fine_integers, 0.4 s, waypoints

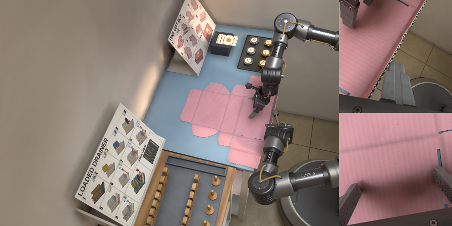R 524 -117 865, 33 2 -94, 4 -100 0, 106. L 403 -8 907, 20 -64 -74, -95 -30 0, 0. Base. Camera 440 916 2382, 27 -49 -83, -94 -30 -13
52420,-11748,86506,-30856,-592,-5246,10638,40300,-819,90652,20931,-15335,7995,0,0,0,0

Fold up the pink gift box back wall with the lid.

51426,-11882,87893,-27927,-8275,-5832,8392,41889,4503,95460,21709,-14073,8159,4000,-5,1,-1
